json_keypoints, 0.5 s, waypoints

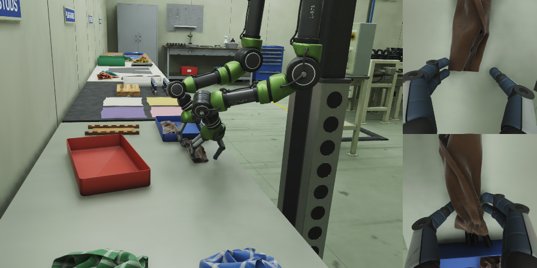R 357 -151 847, 4 24 -97, 100 5 6, 45, tips 0 -32 146, 12 30 147, -12 30 147. L 332 12 849, 16 -33 -93, -99 -8 -14, 74, tips 0 46 146, 12 -45 147, -12 -45 147. Base. Camera 637 1257 1316, -22 -93 -29, -98 21 4
{"right": {"points": [351.9, -179.4, 963.1, 324.5, -152.4, 844.9, 389.6, -148.9, 848.6], "thumb": [0.0, -32.1, 145.7], "index": [11.5, 30.4, 146.6], "middle": [-11.5, 30.3, 147.0]}, "left": {"points": [313.1, 51.5, 961.0, 285.7, 8.1, 842.7, 378.8, 16.0, 855.9], "thumb": [0.0, 46.2, 145.9], "index": [11.5, -45.2, 146.7], "middle": [-11.5, -45.4, 146.7]}, "base": [0.0, 0.0, 0.000]}

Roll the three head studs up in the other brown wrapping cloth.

{"right": {"points": [346.1, -161.6, 970.5, 326.9, -151.2, 848.0, 392.1, -151.9, 855.3], "thumb": [0.0, -32.4, 145.6], "index": [11.5, 30.3, 146.9], "middle": [-11.5, 29.9, 147.0]}, "left": {"points": [313.1, 51.3, 960.8, 285.6, 7.9, 842.4, 378.9, 15.8, 855.7], "thumb": [0.0, 46.5, 145.9], "index": [11.5, -45.6, 146.8], "middle": [-11.5, -45.8, 146.7]}, "base": [0.1, 0.0, 0.000]}
